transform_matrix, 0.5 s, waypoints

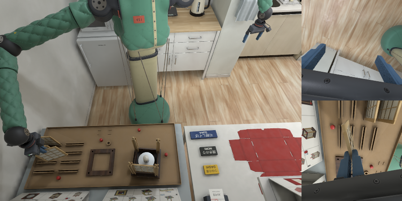R 653 -715 268, -1 0 -100, -100 -8 1, 5. L 150 847 317, 0 0 -100, 0 -100 0, 110. Base. Camera 1086 -187 1146, -56 11 -82, 24 97 -3
right matrix: 0.078 -0.997 -0.011 0.653 -0.997 -0.078 0.001 -0.715 -0.002 0.011 -1.000 0.268; gripper: 0.005
left matrix: 1.000 -0.001 -0.003 0.150 -0.001 -1.000 -0.001 0.847 -0.003 0.001 -1.000 0.317; gripper: 0.110
base: 0.000 0.000 0.000

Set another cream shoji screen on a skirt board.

right matrix: 0.492 -0.870 -0.029 0.699 -0.870 -0.493 0.006 -0.537 -0.020 0.023 -1.000 0.341; gripper: 0.000
left matrix: 1.000 -0.001 -0.002 0.149 -0.001 -1.000 -0.002 0.847 -0.002 0.002 -1.000 0.317
